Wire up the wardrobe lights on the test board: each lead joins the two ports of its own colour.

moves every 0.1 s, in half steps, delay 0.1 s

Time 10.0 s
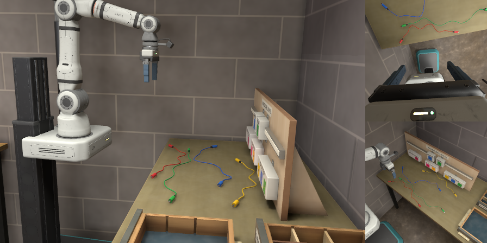C512 R465537606499600500480500402110e376462624

hold
B504500500
B513500500
B525500500
B535500500
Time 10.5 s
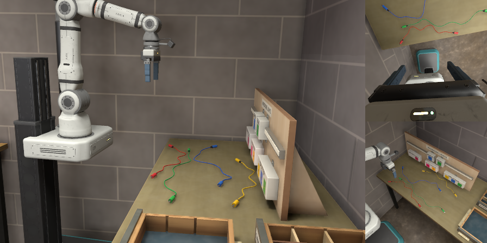C512 R468536606500600500480500402110e378462623

B542500500
B544500500
B541500500
B533500500
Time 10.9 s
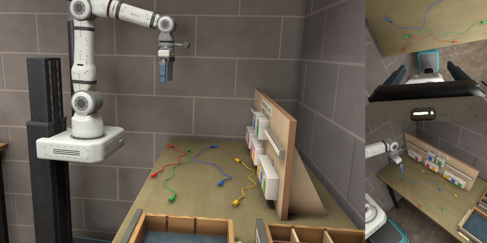C512 R485537602499600500480500402110e393462620

B522500500
hold
hold
hold
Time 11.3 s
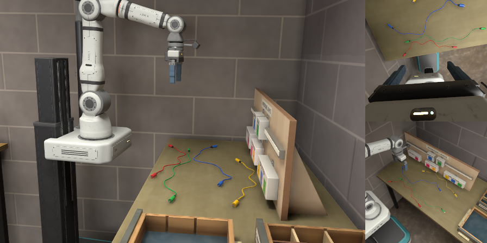C512 R492537601499600500480500402110e402462619

hold
hold
hold
R504510486500508500497
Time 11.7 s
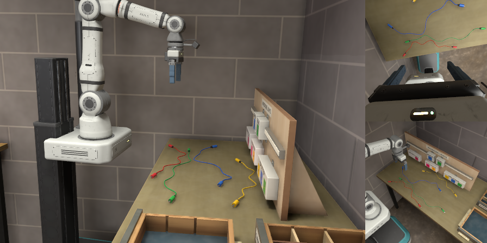C512 R492537601499600500480500402110e402462619

R512524467500516500492
R522540445500526500500
R527550429500534500485
R533560414500544500500
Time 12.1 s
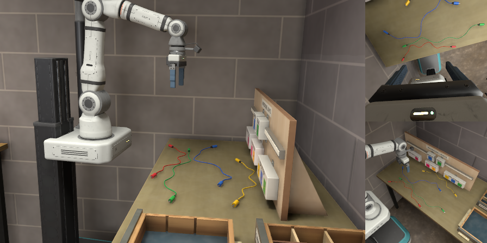C512 R495542594499600500468500405098e406462617

R535568403500548500492
R538572398500550500500
R538572398500550500493
R538570398500550500500
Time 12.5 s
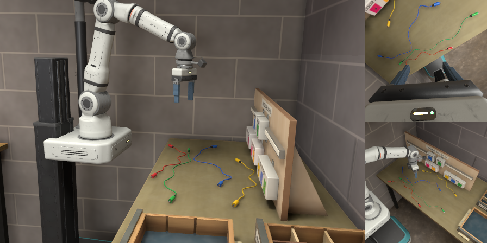C512 R502556575499600501439500421082e421464611

R539570397498550499493
R542568396498550499500
R545568395497550498492
R547566397494550498500
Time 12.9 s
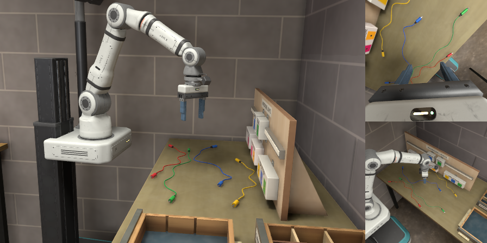C512 R511570555499600502416500446068e437470598

R549564396494550498492
R552560395492550497500
R553558394491550496493
R556554393488550497500
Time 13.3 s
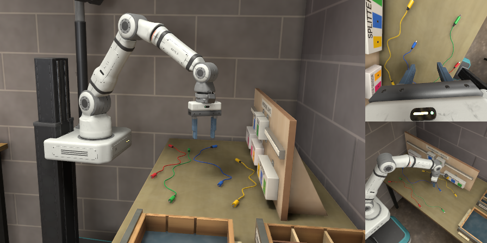C512 R521583534500600498402500478052e451481585

R558552394487550498492
R560552394486550500500
R559550395486550500493
R558548402484548502500
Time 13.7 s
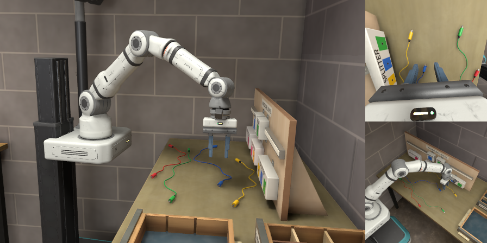C512 R533593513498599489401499513037e463497573

R553550408486544503496
R545554424485538505500
R534554441485532505500
R520546466488522504500
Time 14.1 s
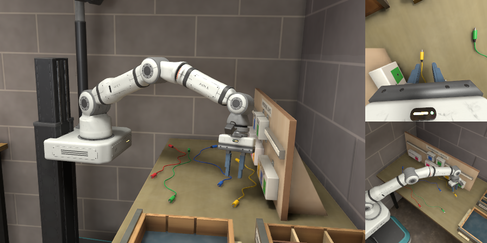C512 R542604496491598482409499541030e475522563

R508538484491514503500
R502522494
R501508498497502501500
hold
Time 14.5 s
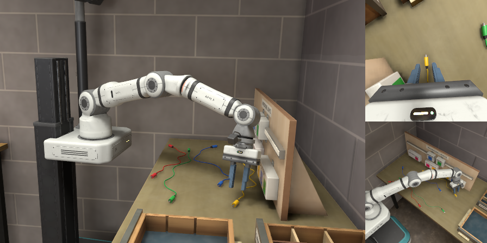C512 R544611492487597478413500549030e479535561

hold
hold
R497516498500502500500
R493532496
R493546496500504500500
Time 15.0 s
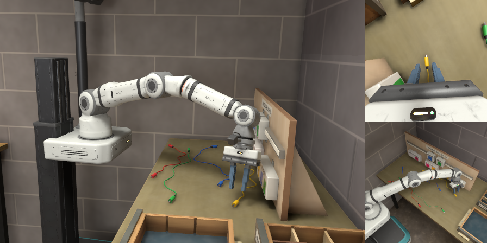C512 R544613492487597477413500550030e479535561

R495544497
R498536499
R498526499
R500514500
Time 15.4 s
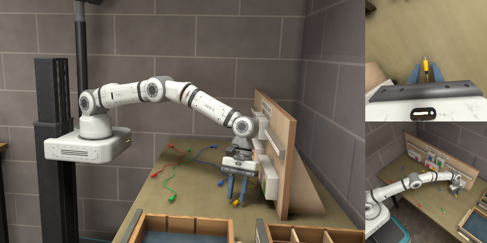C512 R543621492487597478414500551030e479539559

hold
hold
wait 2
R498506499500498500500
R498510496
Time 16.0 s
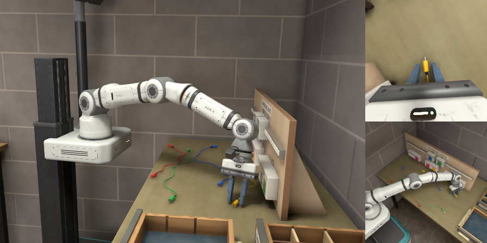C512 R543622492487597478414500551030e480540559

R498510496
hold
hold
R500500500500500500470
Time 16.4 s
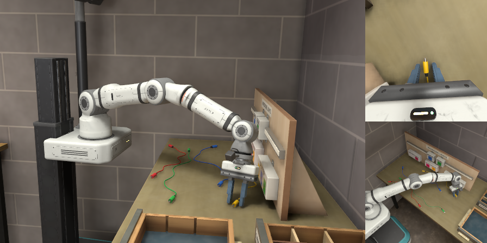C512 R543623491487597478414500550030e480541559

hold
hold
hold
hold
hold
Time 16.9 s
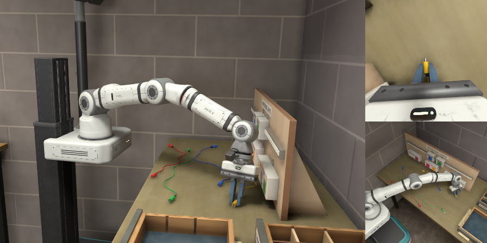C512 R543623491487597478414500550013e480541559

hold
hold
R483482501
R465462503500498500500
R444440501500492500500
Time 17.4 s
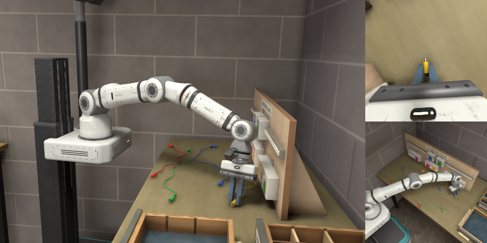C512 R541622491487597477414500550012e479539559

R433432499500486500500
R423428493500476500500
R414424489500468500500
R404422482499456502500
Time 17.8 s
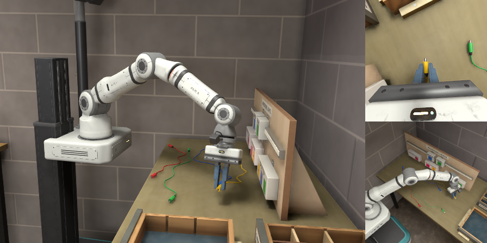C512 R528608490490597476408501539012e470518560

R400422477499448502500
R401424476499442502500
R407428477499440502500
R427436488499436502500
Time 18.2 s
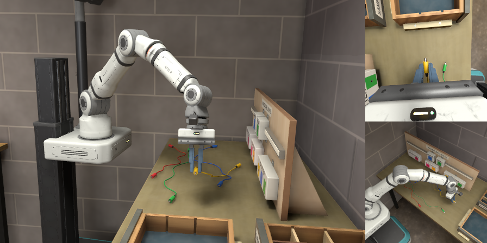C512 R508593485500596473400501503012e454497563

R451448501501436503500
R482464517501436503500
R509476530500436500500
R535490545500434500500
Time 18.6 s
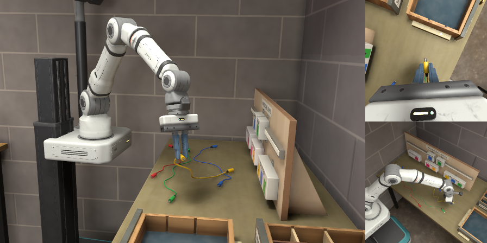C512 R500584486510596476408500460012e443487566

R556498556500436500500
R579512566502436501500
R596518573502436501500
R606526579500438500500
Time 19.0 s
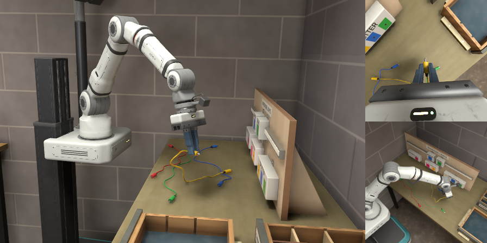C512 R512584498520597483434500425012e444485570

R609528582500440500500
R607528580500444500500
R601530576500448500500
R589534568500458500500
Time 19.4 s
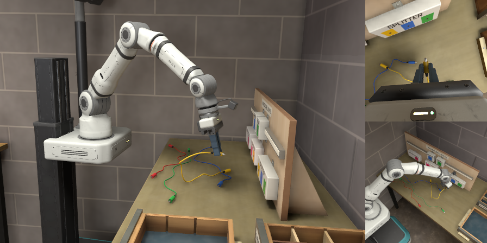C512 R533590514524597492469500405012e454490573

R575534557500468500500
R556532542501480498500
R538528530501490498500
R519516515
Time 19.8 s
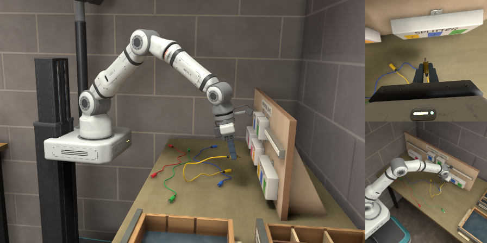C512 R547597525525597497489500401012e463496575

hold
R500498500500500500500
hold
hold
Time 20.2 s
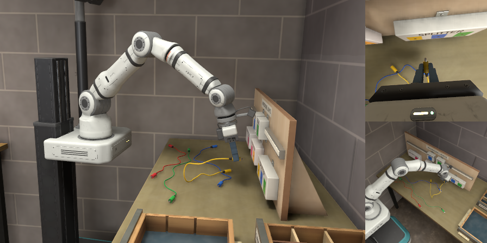C512 R548598527526597498490500401012e465498575

R508514506
R517530511
R524540514
R526540515
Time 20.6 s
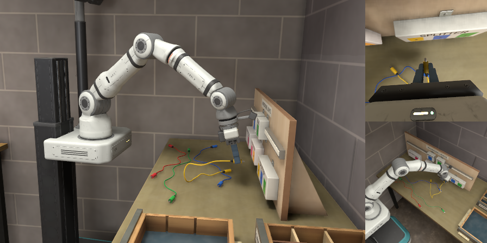C512 R551602528525597498490500401012e467500575

R529532517
R528528519
R528520516
R523516515
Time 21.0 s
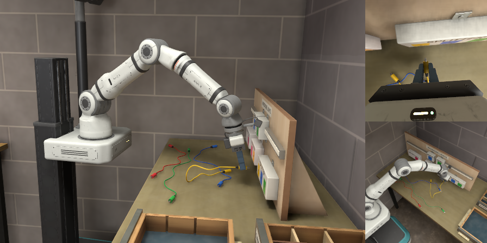C512 R556608531525597498490500401012e472505575

R515506510
hold
hold
hold
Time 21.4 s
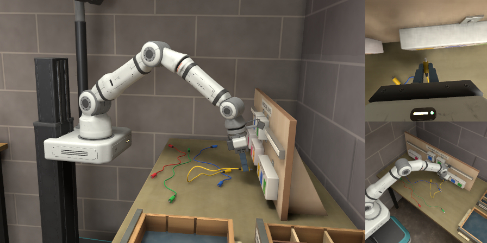C512 R559610533525597498490500401012e474507576

R500500500
R506500499
R517502497
R524502497
R524502497
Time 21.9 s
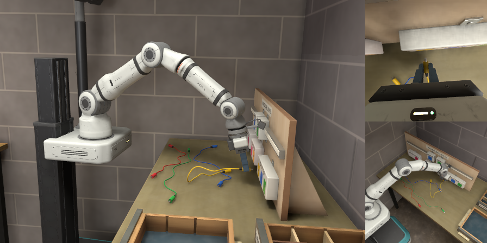C512 R560610533525597498490500401012e475508576

R518500498
R517500497
R516500498
R514500500
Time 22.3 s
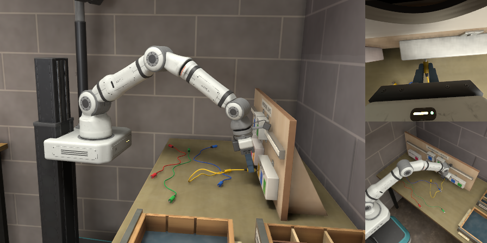C512 R564610532525597498490500401012e477512575

R514500500
hold
hold
hold
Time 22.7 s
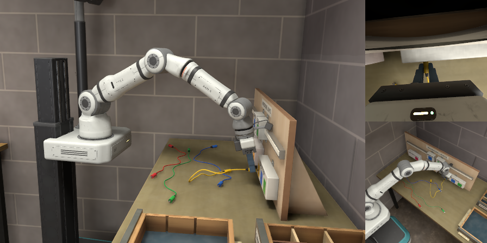C512 R565610532524597498490500401012e478514575

R518500498498500499500
R527500496
R535500494
R539500495
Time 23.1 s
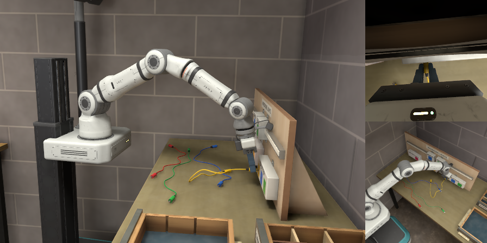C512 R565610532523597498490500400012e479515575

R539500495
hold
hold
R539500495497500486500
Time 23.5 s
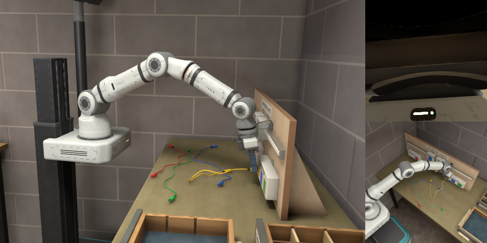C512 R567610532521598498490500401012e480517575

R545500494497500483500
R548500493
hold
hold
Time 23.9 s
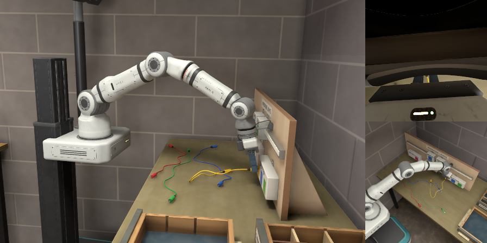C512 R567610532523597499490501400012e480517575

R508508498500500500500
hold
R508508498500500500500
hold
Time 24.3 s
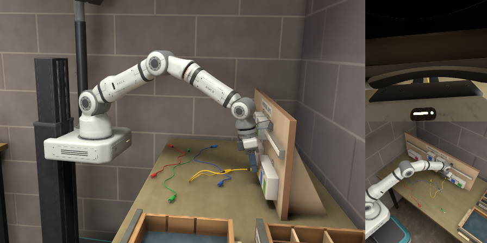C512 R567610532522597499490501400012e479516575

hold
R521510497498500499500
R532510495498500496500
R544510495
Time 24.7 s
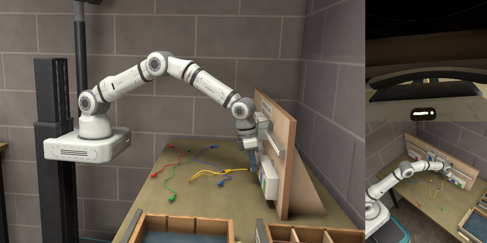C512 R567610532522598499490501400012e480517575

R552512494497500493500
R553512492
R552510494
R511510498500500500500
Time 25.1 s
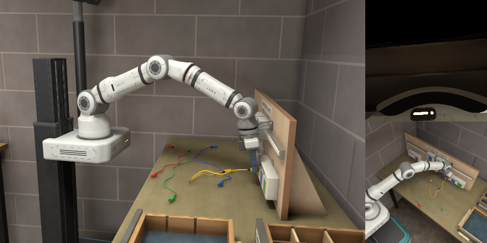C512 R567610532519598499490501401012e481520574

R509510497500500500500
hold
hold
R511510498
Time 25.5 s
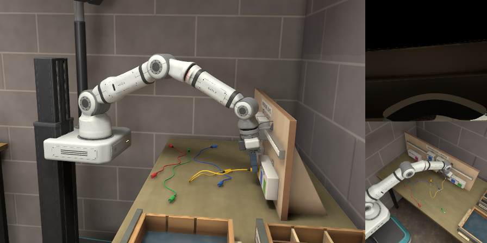C512 R567610532519598499490501401012e481519574

R508510498
R508508498
hold
R518508498498500496500
R529508495497500493500
R542508494497500491500
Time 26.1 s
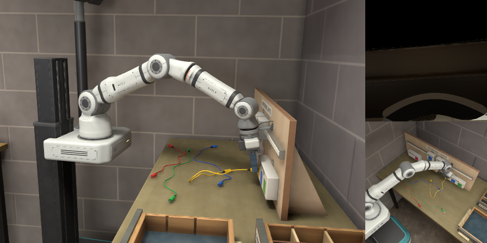C512 R567610532519598499490501401012e481519575

R552508494498500489500
R565508492495500485500
R511510498500500500500
R506510499500500500500
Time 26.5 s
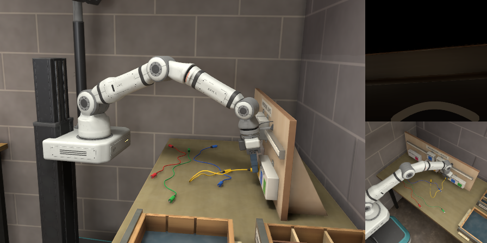C512 R568610532518598500490502401013e482522574

hold
R506510499500500500500
hold
R506510499
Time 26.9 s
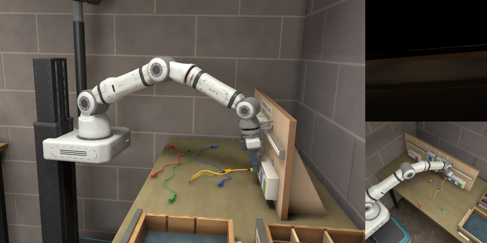C512 R568610532517599500490501401013e482522574

R512510496499500497500
R527510496499500494500
R539510495498500492500
R555510493496500488500
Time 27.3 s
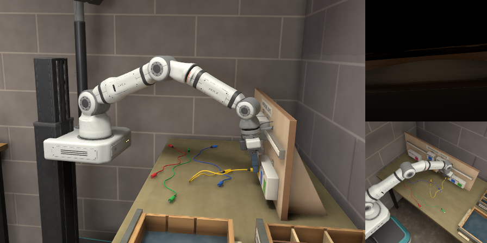C512 R568610532517599500490502401012e482521574

R569510490495500485500
R511510498502500501500
R511512498500500500500
hold
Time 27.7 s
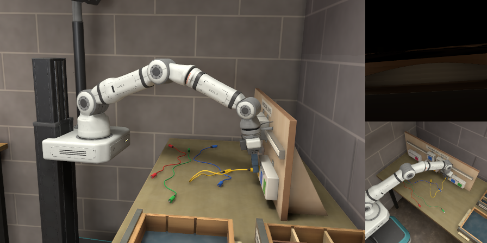C512 R568610532516599500490502401012e483523574

hold
hold
hold
R509510497
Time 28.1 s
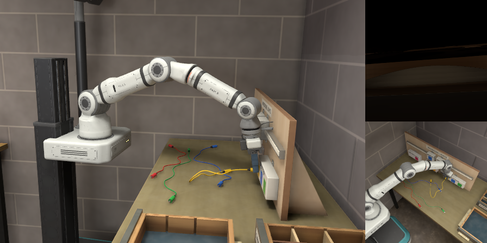C512 R568610532516599500490502401012e482522574

R508510498
R506508499
hold
R514508497499500497500
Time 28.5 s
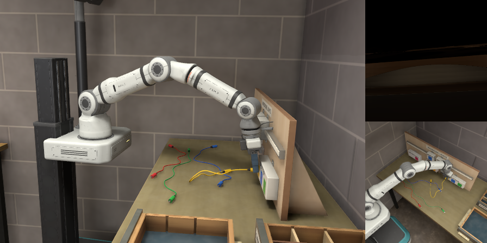C512 R568610532516599500490502401012e482521574

R524508497499500494500
R537508495497500493500
R547508495497500491500
R558508492496500488500
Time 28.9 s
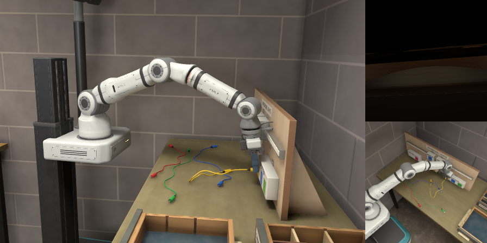C512 R568610532516599500490502401012e482523574

R569508493495500485500
R511510498500500500500
hold
R511510498500500500500
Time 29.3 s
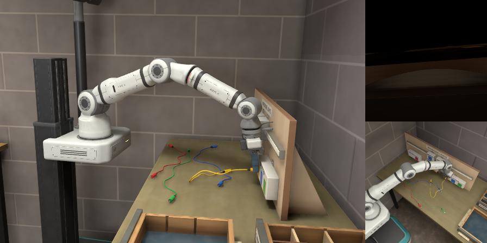C512 R568610532515599500490502401012e483523574

hold
hold
R511510498
R508510498
R506508499
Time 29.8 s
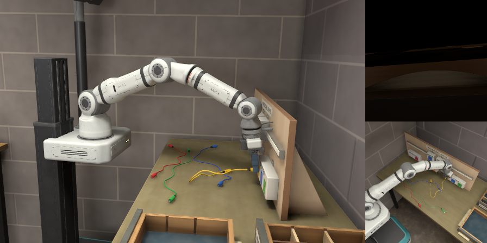C512 R568610532515599501490502401012e482523574

R510508499
R524508497499500497500
R539508495497500493500
R558508492497500491500
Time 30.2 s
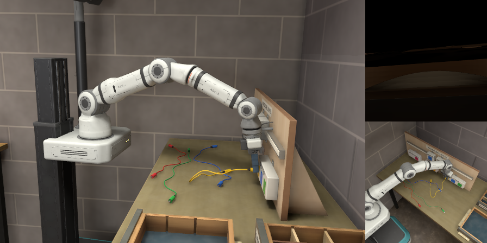C512 R568610532514599501490502401012e483523574

R573508491494500487500
R511510498500500500500
R508508498500500500500
hold
